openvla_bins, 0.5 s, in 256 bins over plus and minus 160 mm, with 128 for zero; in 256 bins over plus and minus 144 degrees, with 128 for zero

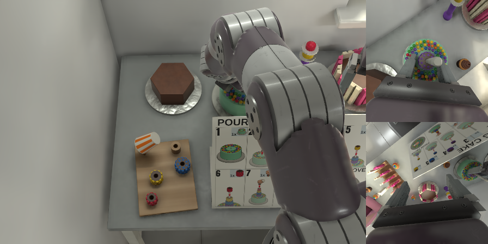R 366 -58 815, 4 49 87, -95 -26 18, 94. L 157 -109 1087, 39 9 92, 70 61 -36, 54. Base. Camera 1004, -3 -48 -87

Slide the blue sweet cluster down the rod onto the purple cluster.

128 128 128 128 128 128 255 90 153 104 128 129 129 147 128 128 128
